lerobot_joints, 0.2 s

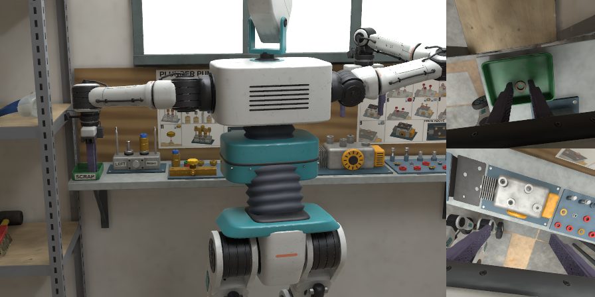R joints 13 100 7 122 -70 102 -147, 311 -402 221, 0 0 -100, 0 -100 0, 128. L joints 81 67 -91 69 -90 80 -95, 485 523 18, 0 0 -100, 99 -13 0, 33. Torso joints 327. Base. Camera -1679 457 631, 95 -18 -25, -19 -98 -1
{"right_j1.pos": 13.1, "right_j2.pos": 100.3, "right_j3.pos": 7.3, "right_j4.pos": 121.7, "right_j5.pos": -70.4, "right_j6.pos": 101.7, "right_j7.pos": -146.8, "right_grip.pos": 100, "left_j1.pos": 80.6, "left_j2.pos": 66.5, "left_j3.pos": -90.5, "left_j4.pos": 69.3, "left_j5.pos": -90.2, "left_j6.pos": 80.3, "left_j7.pos": -94.7, "left_grip.pos": 26, "t1.pos": 327.0, "forward.pos": 0.0, "left.pos": 0.0, "turn_left.pos": 0.0}

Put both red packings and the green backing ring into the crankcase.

{"right_j1.pos": 13.3, "right_j2.pos": 100.1, "right_j3.pos": 7.2, "right_j4.pos": 121.7, "right_j5.pos": -70.4, "right_j6.pos": 101.9, "right_j7.pos": -146.8, "right_grip.pos": 100, "left_j1.pos": 82.4, "left_j2.pos": 67.1, "left_j3.pos": -89.8, "left_j4.pos": 70.2, "left_j5.pos": -90.5, "left_j6.pos": 82.6, "left_j7.pos": -94.4, "left_grip.pos": 29, "t1.pos": 327.0, "forward.pos": -0.1, "left.pos": 0.0, "turn_left.pos": 0.0}
